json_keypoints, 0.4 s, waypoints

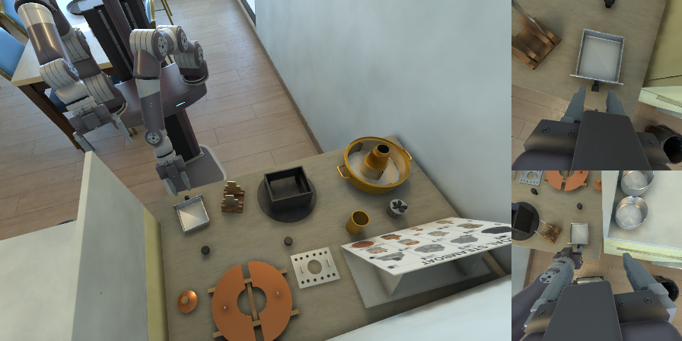R 437 -204 313, 50 4 -87, 8 -100 0, 94. L 507 -89 65, 51 -4 -86, -11 -99 -1, 40. Base. Camera 1078 -59 877, -50 25 -83, 52 86 -5
{"right": {"points": [377.0, -208.6, 416.5, 432.4, -146.9, 312.7, 441.4, -260.6, 312.6]}, "left": {"points": [445.7, -83.3, 167.4, 503.9, -118.6, 64.1, 510.4, -58.7, 64.9]}, "base": [0.0, 0.0, 0.000]}

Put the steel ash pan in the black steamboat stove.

{"right": {"points": [376.7, -208.5, 416.1, 432.2, -146.9, 312.4, 441.2, -260.5, 312.3]}, "left": {"points": [460.8, -82.0, 121.2, 519.3, -117.9, 18.3, 525.8, -58.0, 18.7]}, "base": [0.1, 0.0, 0.000]}
